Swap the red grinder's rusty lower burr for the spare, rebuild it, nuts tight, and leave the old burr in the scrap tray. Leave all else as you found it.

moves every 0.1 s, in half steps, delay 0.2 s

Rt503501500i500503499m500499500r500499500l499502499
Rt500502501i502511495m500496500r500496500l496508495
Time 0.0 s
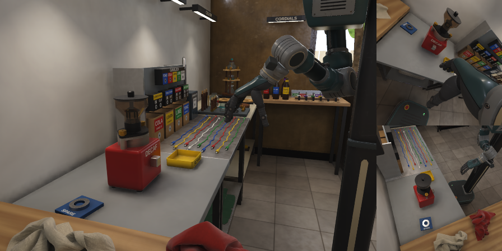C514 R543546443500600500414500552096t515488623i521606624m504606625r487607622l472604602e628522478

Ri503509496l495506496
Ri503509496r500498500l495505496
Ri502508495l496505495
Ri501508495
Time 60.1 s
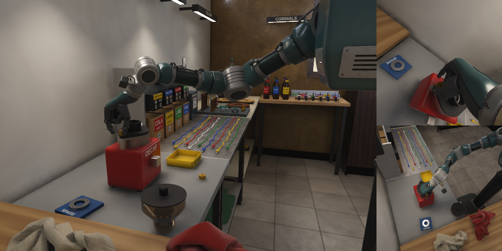C514 R443559464500600500405500533018t520523625i515568625m506543574r490541566l478539559e544521487

R516500465
R492500442t499501500
R472498459
R468498489t501500500
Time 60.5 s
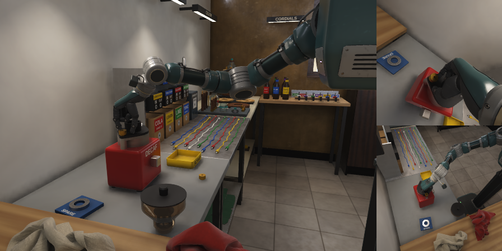C514 R448559467499600500406499533015t515526624i515568625m506543574r490541566l478539559e547522489

R487498532
R512498551
R533498539t498501500
R535500510t494504499
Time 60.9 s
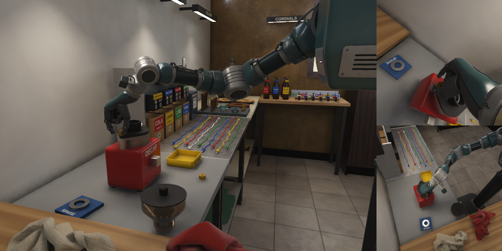C514 R442559464500600500405500533018t519523625i515568625m506543574r490541566l478539559e544521487

R515500467
R489498444t500501500e476498477
R472498459
R470498490
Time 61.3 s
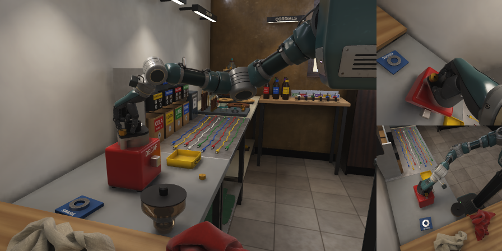C514 R447559465499600500406499533016t514526624i515570626m506543574r490541566l478539559e546523487

R489498532
R512496553
R531500538
R533500509t494505499
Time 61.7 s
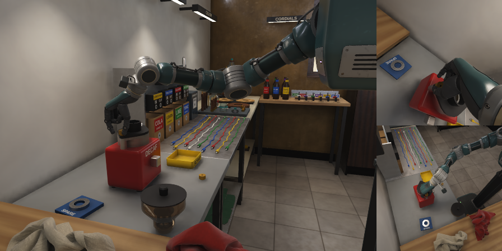C514 R442559463500600500405500533016t517525625i515568625m506543574r490541566l478539559e543521486

R514500465
R491498444t500501500
R472498459t501500500
R470500490
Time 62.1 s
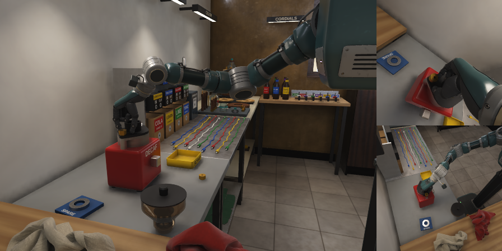C514 R447559465499600500406499533016t514526624i515570626m506543574r490541566l478539559e546523487

R489498532
R512498551
R531498538
R535500510t494505499e524502523
